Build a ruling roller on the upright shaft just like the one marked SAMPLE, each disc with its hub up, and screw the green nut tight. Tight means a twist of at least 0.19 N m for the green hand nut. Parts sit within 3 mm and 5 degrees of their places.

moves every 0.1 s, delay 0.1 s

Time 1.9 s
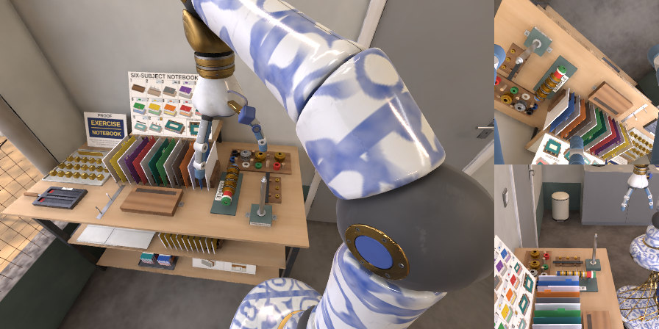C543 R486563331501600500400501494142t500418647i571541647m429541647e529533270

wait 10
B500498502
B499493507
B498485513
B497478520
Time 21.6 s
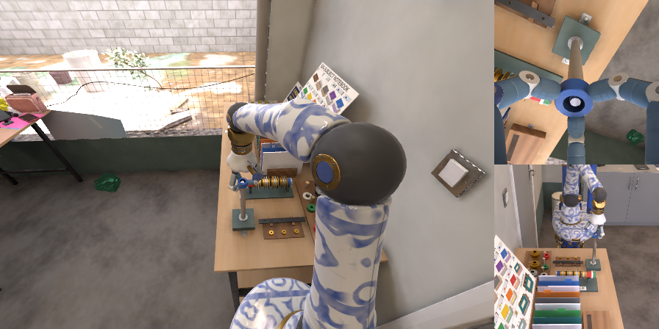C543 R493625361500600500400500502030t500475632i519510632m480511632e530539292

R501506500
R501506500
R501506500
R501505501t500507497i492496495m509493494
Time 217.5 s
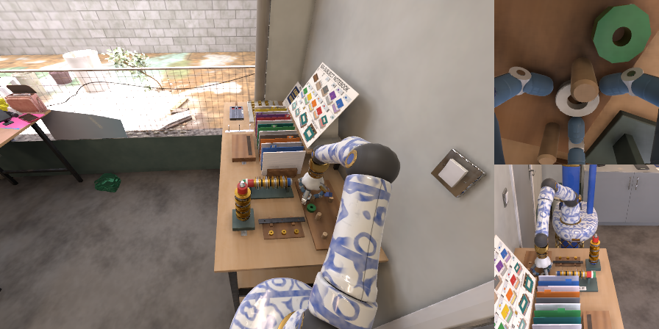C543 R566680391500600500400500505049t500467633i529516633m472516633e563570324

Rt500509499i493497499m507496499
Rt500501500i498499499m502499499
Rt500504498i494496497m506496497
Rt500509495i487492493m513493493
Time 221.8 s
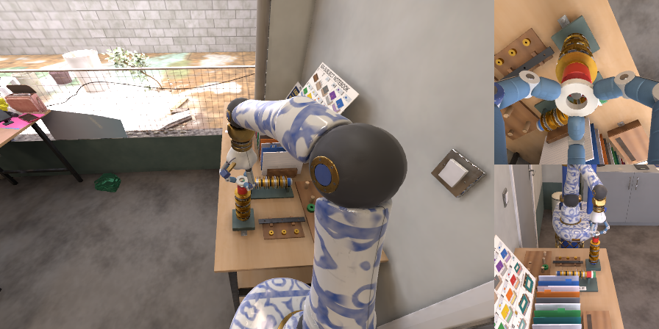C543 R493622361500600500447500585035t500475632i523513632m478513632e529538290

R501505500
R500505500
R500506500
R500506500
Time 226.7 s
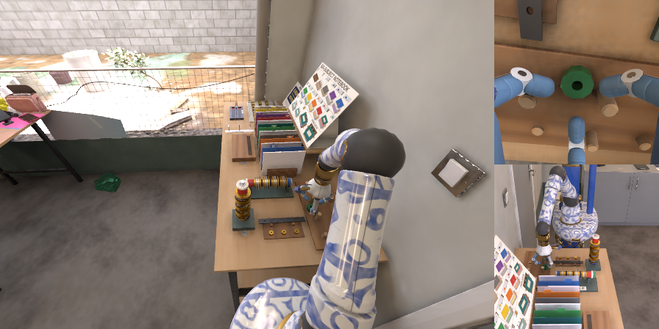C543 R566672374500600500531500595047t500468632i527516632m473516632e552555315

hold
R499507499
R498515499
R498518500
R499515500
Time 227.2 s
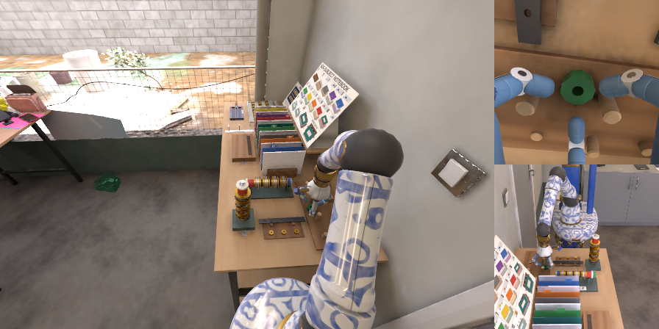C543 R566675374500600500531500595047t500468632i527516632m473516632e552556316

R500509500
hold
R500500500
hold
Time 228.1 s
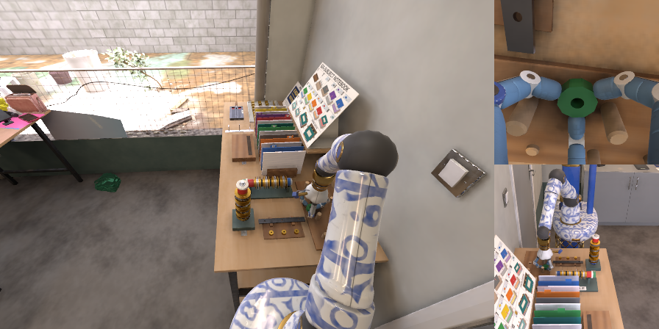C543 R566679374500600500531500595033t500476633i522513633m478512633e552558318

Rt500501498i495497497m505497497
Rt500505496i489494494m510494494
Rt500508495i486492491m514492491
Ri487494492m513493492
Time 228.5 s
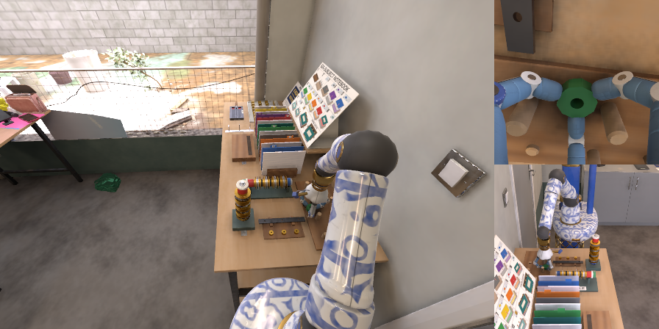C543 R566679374500600500531500595032t500476632i521512632m479511632e552558318

Rm512494493
Ri488494493
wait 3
R500499500
R500492500
R500482500500499500500
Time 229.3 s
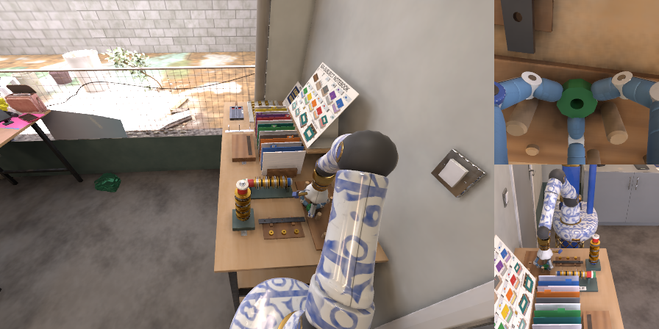C543 R566679373500600500531500595031t500477631i521512632m479511632e552558318

R499467500500497500500
R498455499500496500500
R494448499500494500500
R489447498500491501500
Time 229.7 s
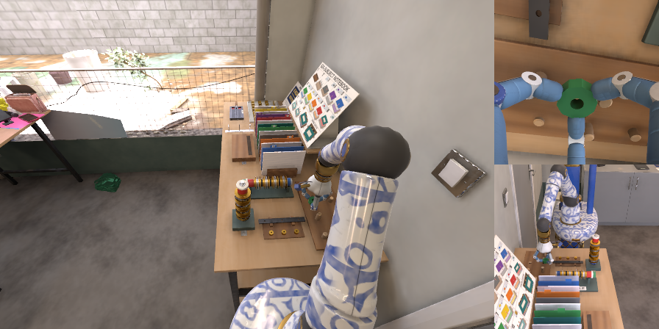C543 R565664373500600500527500596031t500477631i521512632m479511632e550552312

R481448497500488501500
R474452495499486500500
R466458494499483500500
R462463494499482500500
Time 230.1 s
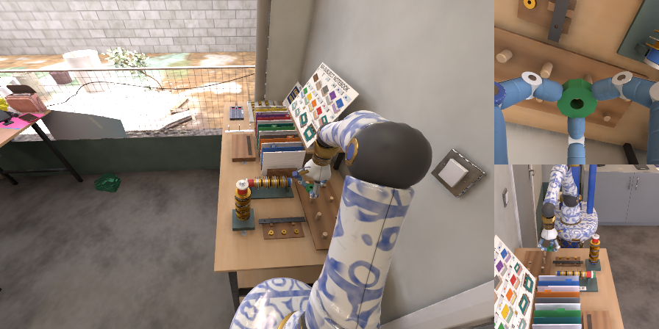C543 R556643372500600501510499600031t500477631i521512632m479512632e546544301

R459469493499481500500
R458474493499481500500
R457476493499480501500
R456477493500481501500
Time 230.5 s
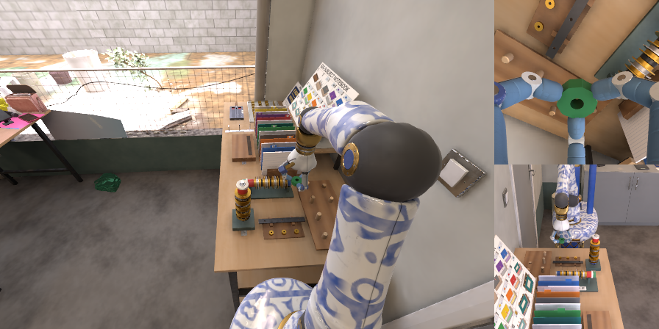C543 R540631369501600500482500598031t500477631i521512632m479512632e540539293

R454478492500481500500
R451480492500482500500
R448485492499485501500
R447490491499488501500
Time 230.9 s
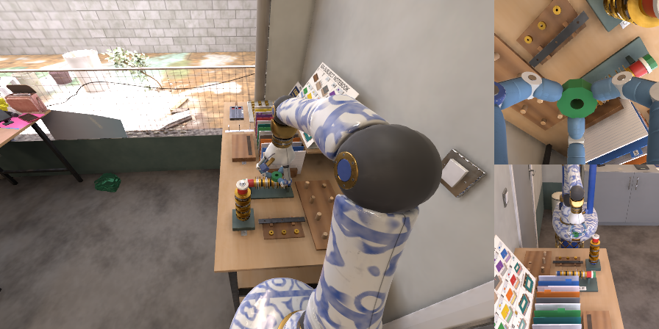C543 R520622366501600501457500590031t500477631i521512632m479512632e536537288

R447496491499492500500
R449500491500495500500
R460503493500497501500
R473503495
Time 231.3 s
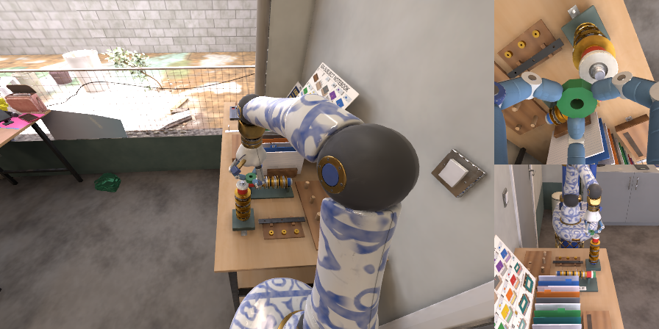C543 R499620362501600500448500585031t500477631i521512632m479512632e531538289

R486502498t500507497i487495493
hold
hold
hold
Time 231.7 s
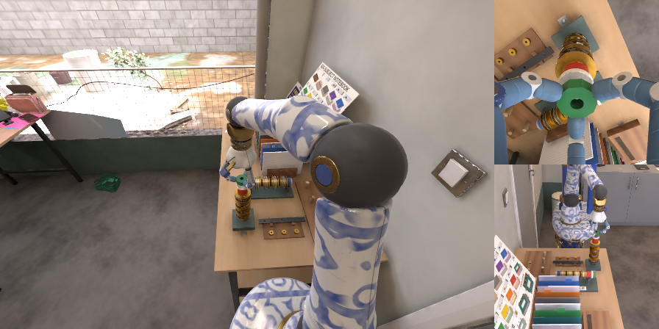C543 R493621361500600500447500585031t500477632i521512632m479511632e529538290

hold
R501501501
R501503501
R501505501
R501504500
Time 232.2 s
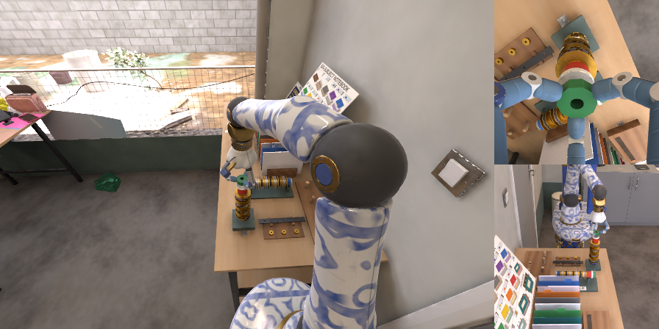C543 R493622361500600500447500585031t500477632i521512632m479511632e529538291

hold
R500500500
hold
hold
R500500500500521500500t500509495i485493491m515493491
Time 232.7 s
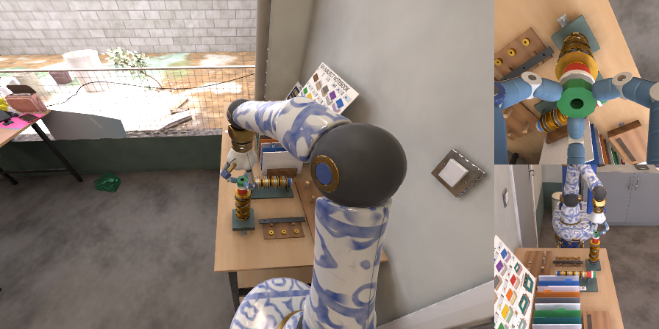C543 R494623361500600500447500585031t500477632i521512632m479511632e529538291

R500500500500543500500t500510495i484492490m516492491
R500500500499553500500
R500500500499553500500
R500500500499553500500
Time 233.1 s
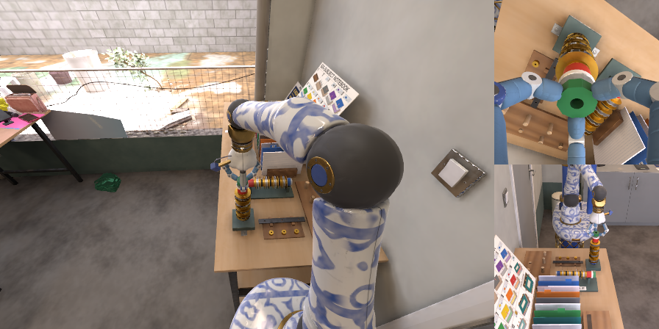C543 R494623361500600500502500600031t500477632i521512632m479512632e528538290

R500500500500553500500
R500500500500553500500
R500500500500553500500
R500500501499553500500
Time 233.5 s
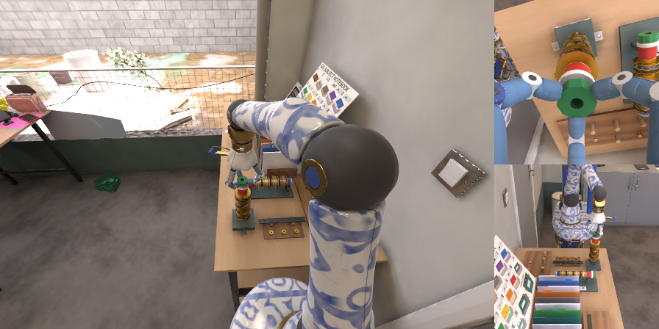C543 R494623361500600500571500571031t500477632i521511632m479512632e526538289

R500500501499553500500
R500500500500553500500
R500500500500553500500
R500501500499553500500
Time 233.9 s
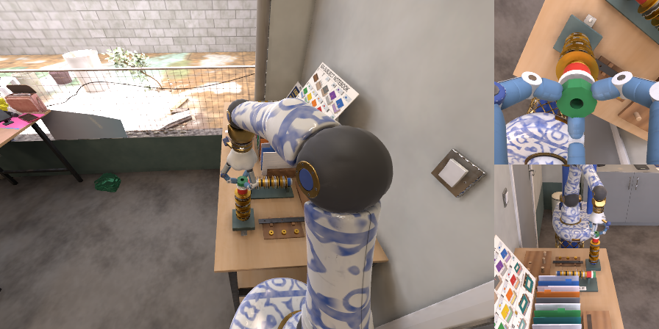C543 R494623361500600500600500502031t500477632i521512632m479512632e524538289

R500501500499553500500
R500500500500553500500
R500500500500549500500
R500500500500531500500
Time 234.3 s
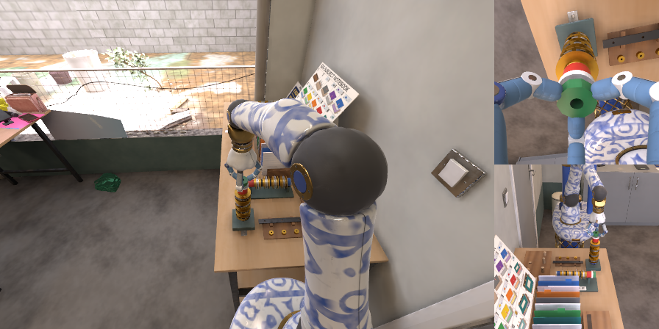C543 R494623361500600500574500433031t500477632i521512632m479512632e523538288

R500500500500512500500
hold
hold
R500500500499500500500t500508496i487495493m512494493
Rt500503499i495498498m504498498
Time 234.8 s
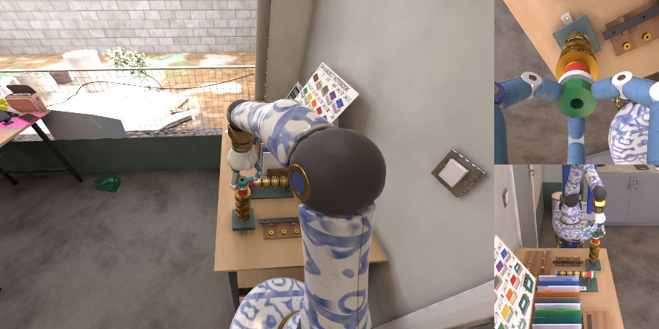C543 R494623361500600500560500420031t500477632i521512632m479512632e522538288

Rt500499500i501500500m500500501
Rt500498500i501500500m499501500
R501501500t500498500i501501500m499501500
Rt500498500i501501500m498501500
Rt500497500i502502500m497502500
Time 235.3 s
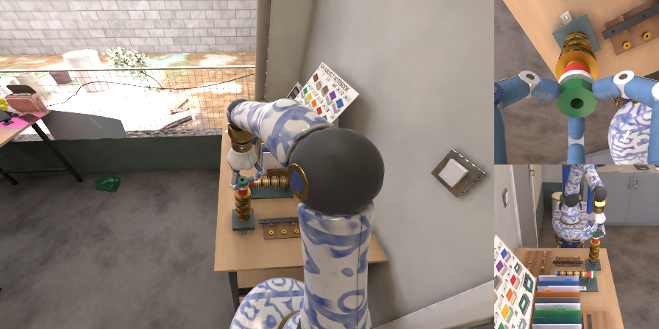C543 R494623361500600500560500420035t500475632i523512632m478513633e522538288

hold
hold
hold
R500499500501497500500
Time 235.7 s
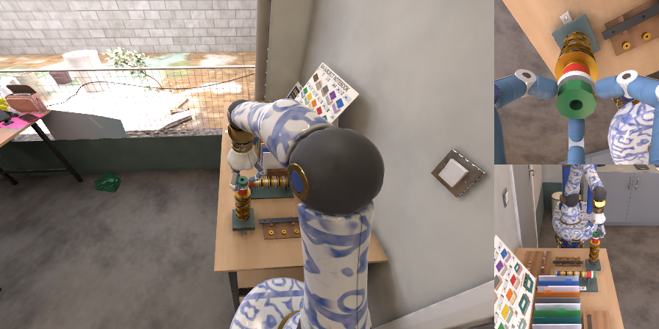C543 R494623361500600500560500420041t500472632i525514632m475514633e522538288

R500499500501478500500
R500500500500458500500t500499501
R500500500500448500500
R500500499500446500500
